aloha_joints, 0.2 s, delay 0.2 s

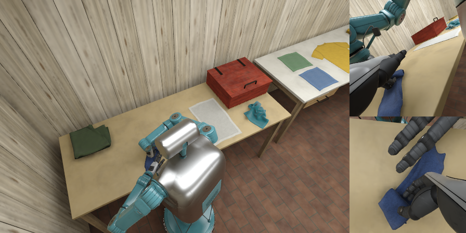R joints 74 10 -94 90 59 -94 -32, 425 -85 845, 32 -71 -62, -26 56 -78, 27, tips 15 26 124, 21 67 125, 4 70 126. L joints 30 47 -74 127 27 -24 24, 283 2 849, -1 -48 -88, -49 77 -41, 29, tips 56 -104 74, 27 -144 96, 4 -153 102. Torso joints 319. Base. Camera -281 397 2299, 43 -44 -78, -75 -66 -4
[0.519, 0.823, -1.290, 2.212, 0.470, -0.418, 0.423, 0.31, 0.056, -0.104, 0.074, 0.027, -0.144, 0.096, 0.004, -0.153, 0.102, 1.285, 0.182, -1.648, 1.570, 1.038, -1.647, -0.562, 0.28, 0.015, 0.026, 0.124, 0.021, 0.067, 0.125, 0.004, 0.070, 0.126, 0.319, 0.000, 0.000, 0.000]

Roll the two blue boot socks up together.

[0.519, 0.823, -1.290, 2.211, 0.470, -0.418, 0.423, 0.31, 0.055, -0.104, 0.074, 0.027, -0.144, 0.096, 0.004, -0.153, 0.102, 1.287, 0.313, -1.504, 1.662, 1.169, -1.575, -0.617, 0.27, 0.015, 0.026, 0.124, 0.021, 0.067, 0.125, 0.004, 0.067, 0.126, 0.319, 0.000, 0.000, 0.000]
